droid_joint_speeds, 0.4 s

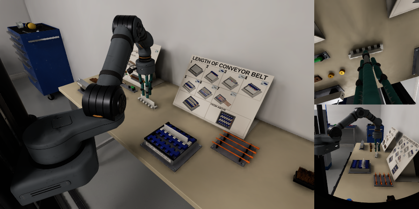R joints -10 -46 49 73 -19 68 -10, 473 402 67, 1 -1 -100, 74 -67 1, 28. Torso joints 778. Base. Camera 188 -461 589, 31 78 -55, 93 -38 -1

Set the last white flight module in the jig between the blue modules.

[0.01, -0.02, 0.06, 0.02, 0.03, -0.09, 0.04, 0.78, 0.000, 0.000, 0.000, 0.000]
